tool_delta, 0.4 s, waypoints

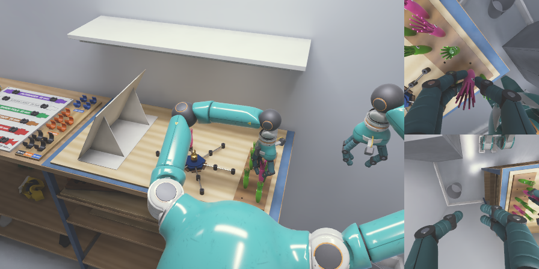R 460 646 724, 5 99 15, -92 -1 38, 31, tips 0 -25 145, 12 24 147, -12 23 147. L 221 844 880, 1 100 0, 45 0 -89, 9, tips 0 12 143, 12 -15 146, -12 -14 146. Base. Camera 975, 0 60 80, 100 0 0

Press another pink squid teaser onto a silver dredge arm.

R500500499500500500499t500501500i500500500m500500500 L417454472503499495491t500466477i500529485m500530485 B500500500
